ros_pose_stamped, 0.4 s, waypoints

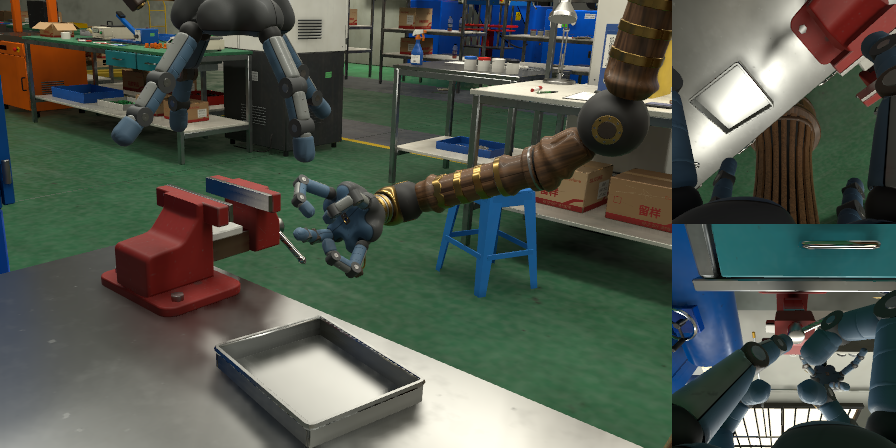R 621 -327 11, 71 71 0, -50 50 70, 14, tips 0 0 178, 34 0 132, 0 34 132, -34 0 132. L 700 -4 240, 0 0 -100, 70 -71 0, 195, tips 0 110 179, 141 0 162, 0 -110 179, -141 0 162. Camera 623 785 385, -5 -95 -31, -100 4 3
right_pose: {position: {x: 0.6213, y: -0.3268, z: 0.0115}, orientation: {x: -0.001, y: 0.708, z: 0.498, w: 0.501}}
right_gripper: {position: 0.0141}
right_thumb: {thumb_x: 0.0000, thumb_y: 0.0002, thumb_z: 0.1784}
right_index: {index_x: 0.0341, index_y: 0.0002, index_z: 0.1323}
right_middle: {middle_x: 0.0000, middle_y: 0.0339, middle_z: 0.1324}
right_ring: {ring_x: -0.0340, ring_y: 0.0002, ring_z: 0.1324}
left_pose: {position: {x: 0.6996, y: -0.0040, z: 0.2405}, orientation: {x: 0.924, y: 0.381, z: 0.002, w: 0.000}}
left_gripper: {position: 0.1954}
left_thumb: {thumb_x: 0.0000, thumb_y: 0.1097, thumb_z: 0.1789}
left_index: {index_x: 0.1413, index_y: 0.0000, index_z: 0.1617}
left_middle: {middle_x: 0.0000, middle_y: -0.1098, middle_z: 0.1788}
left_ring: {ring_x: -0.1413, ring_y: 0.0000, ring_z: 0.1617}

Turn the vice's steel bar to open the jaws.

right_pose: {position: {x: 0.6425, y: -0.3182, z: 0.0112}, orientation: {x: -0.001, y: 0.708, z: 0.498, w: 0.501}}
right_gripper: {position: 0.0139}
right_thumb: {thumb_x: 0.0000, thumb_y: 0.0008, thumb_z: 0.1783}
right_index: {index_x: 0.0342, index_y: 0.0002, index_z: 0.1323}
right_middle: {middle_x: 0.0000, middle_y: 0.0341, middle_z: 0.1327}
right_ring: {ring_x: -0.0344, ring_y: 0.0001, ring_z: 0.1321}
left_pose: {position: {x: 0.6996, y: -0.0040, z: 0.2404}, orientation: {x: 0.924, y: 0.381, z: 0.002, w: 0.000}}
left_gripper: {position: 0.1859}
left_thumb: {thumb_x: 0.0000, thumb_y: 0.1006, thumb_z: 0.1789}
left_index: {index_x: 0.1463, index_y: 0.0000, index_z: 0.1573}
left_middle: {middle_x: 0.0000, middle_y: -0.1007, middle_z: 0.1788}
left_ring: {ring_x: -0.1463, ring_y: 0.0000, ring_z: 0.1573}
